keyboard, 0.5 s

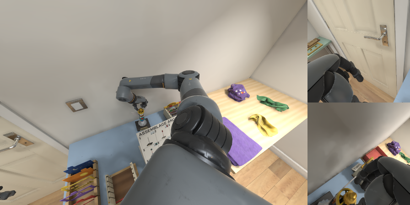R -99 560 518, 1 100 0, 75 -1 67, 41, tips 17 18 123, 26 76 125, 6 75 125, -13 40 66. L -527 472 31, 6 96 28, 100 -4 -7, 26, tips 17 -17 123, 26 -75 125, 6 -43 75, -13 -40 66. Base. Head -55 45. Camera 803, 0 70 71, 100 0 0

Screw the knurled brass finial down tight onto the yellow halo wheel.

R> d42 r53 s25 e1
